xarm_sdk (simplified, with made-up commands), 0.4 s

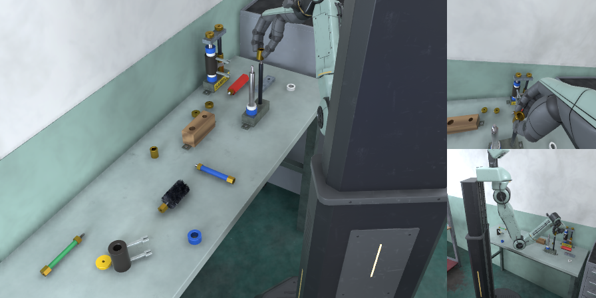R 527 175 233, -20 37 -91, 89 46 0, 16, tips 20 39 148, 31 74 150, 9 73 150, -14 52 68. Base. Camera -738 289 952, 75 1 -66, -1 -100 -3
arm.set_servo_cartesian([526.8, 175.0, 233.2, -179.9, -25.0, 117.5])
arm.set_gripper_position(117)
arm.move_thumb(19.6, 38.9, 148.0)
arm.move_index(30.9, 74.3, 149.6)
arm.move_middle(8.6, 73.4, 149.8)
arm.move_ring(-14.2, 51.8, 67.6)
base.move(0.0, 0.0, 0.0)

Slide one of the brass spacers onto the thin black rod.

arm.set_servo_cartesian([526.4, 172.5, 197.3, -180.0, -25.0, 117.5])
arm.set_gripper_position(6)
arm.move_thumb(20.6, 46.5, 145.9)
arm.move_index(30.2, 69.5, 148.0)
arm.move_middle(8.4, 69.4, 148.4)
arm.move_ring(-14.3, 51.9, 67.7)
base.move(0.1, 0.0, 0.0)
